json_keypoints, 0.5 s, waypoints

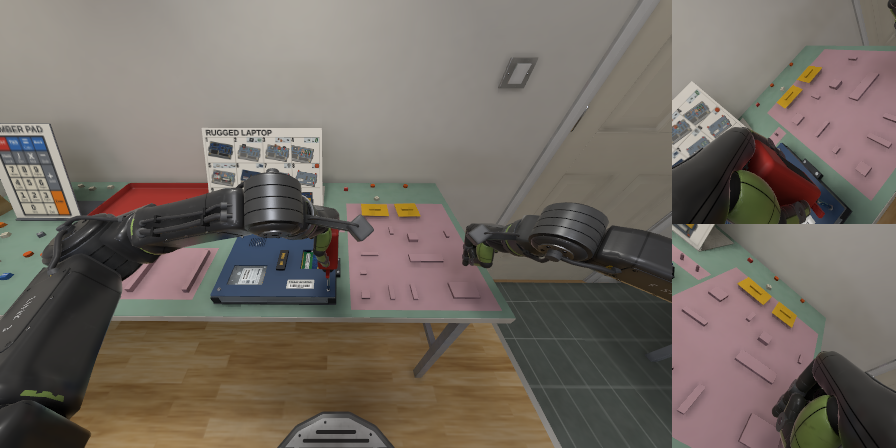R 430 -304 909, -1 1 -100, 100 -1 -1, 0, tips 21 44 80, 17 46 124, 6 43 75, -10 41 66, -23 39 59. L 412 18 967, 2 -3 -100, -95 32 -3, 35, tips 23 -21 124, 19 -73 125, 3 -68 125, -12 -66 122, -28 -68 109. Base. Head 0 42. Camera 104 -1 1320, 74 0 -67, 0 -100 0
{"right": {"points": [430.9, -304.3, 1028.7, 420.1, -303.5, 908.8, 440.1, -303.8, 908.7], "thumb": [21.1, 44.1, 80.2], "index": [17.4, 46.3, 124.0], "middle": [6.0, 43.4, 74.6], "ring": [-10.3, 40.7, 66.2], "little": [-22.5, 38.6, 59.4]}, "left": {"points": [409.8, 21.8, 1087.0, 386.0, 26.8, 966.4, 437.6, 9.2, 967.8], "thumb": [22.5, -20.9, 124.0], "index": [19.5, -72.9, 125.1], "middle": [2.9, -68.1, 125.2], "ring": [-12.1, -66.1, 121.7], "little": [-27.9, -67.8, 109.3]}, "base": [0.0, 0.0, 0.000], "head": [0.000, 0.734]}

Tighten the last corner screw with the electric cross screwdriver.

{"right": {"points": [431.8, -304.5, 1028.2, 420.9, -303.8, 908.3, 440.9, -304.0, 908.1], "thumb": [21.5, 44.3, 81.0], "index": [17.0, 48.2, 124.8], "middle": [6.1, 43.6, 74.6], "ring": [-10.3, 40.0, 66.8], "little": [-22.5, 38.4, 60.1]}, "left": {"points": [409.2, 20.2, 1090.0, 393.3, 23.1, 969.5, 430.8, 10.4, 970.7], "thumb": [11.2, -61.0, 107.0], "index": [20.4, -51.3, 119.0], "middle": [4.5, -56.1, 120.2], "ring": [-12.0, -65.0, 121.1], "little": [-27.7, -68.1, 109.3]}, "base": [-0.1, -0.2, 0.000]}
